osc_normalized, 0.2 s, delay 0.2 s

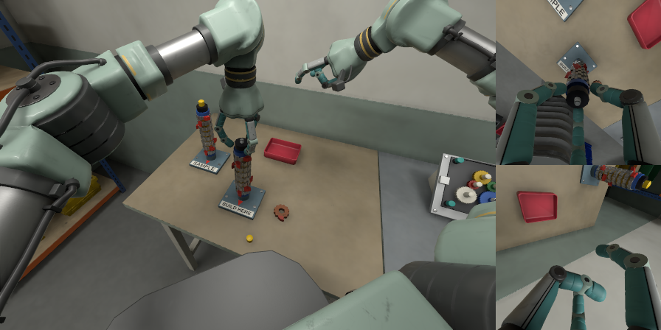R 550 -408 312, 66 24 -71, 67 24 71, 55, tips 0 28 102, 34 19 147, -35 20 147. L 466 -169 234, -2 1 -100, 55 -84 -1, 43, tips 0 29 147, 25 -15 146, -26 -15 146. Base. Head -22 45. Camera 101 -35 550, 65 -27 -71, -38 -93 0

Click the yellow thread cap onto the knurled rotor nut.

[0.000, 0.000, 0.000, 0.000, 0.000, 0.000, 0.22, 0.000, 0.000, 0.000, 0.000, 0.000, 0.000, 0.000, 0.000, 0.000, 0.000, 0.000, 0.000, 0.000, 0.000, 0.000, 0.56, 0.000, -0.006, 0.000, -0.006, 0.000, 0.000, 0.009, 0.002, 0.000, 0.000, 0.000, 0.000, 0.000, 0.000]
